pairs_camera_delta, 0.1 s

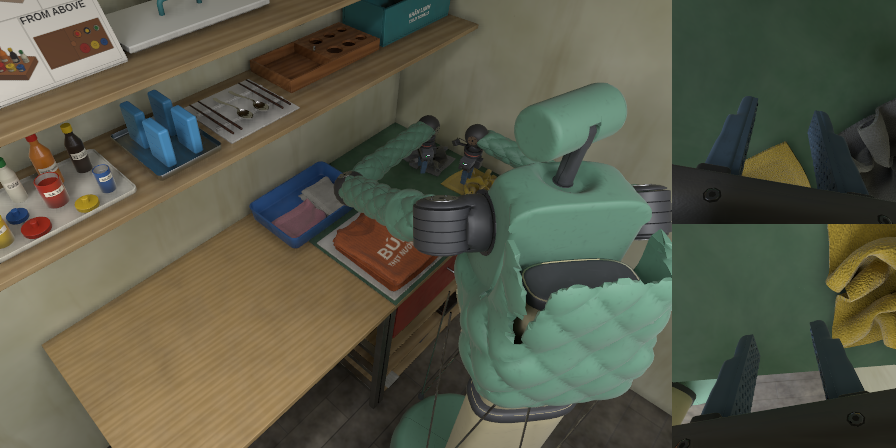R 532 -187 2020, -1 71 70, 60 -56 57, 40. L 362 -242 2089, 0 67 74, -10 -74 67, 40. Base. Camera 1440, 0 -71 -71

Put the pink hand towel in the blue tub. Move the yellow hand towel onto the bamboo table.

R: position x=-1 y=+0 z=+1 rotation rx=+0.0 ry=+0.1 rz=-0.1 | L: position x=-1 y=+0 z=+1 rotation rx=+0.0 ry=+0.1 rz=-0.1 | base forward=-5 left=+0 turn_left=-4.4
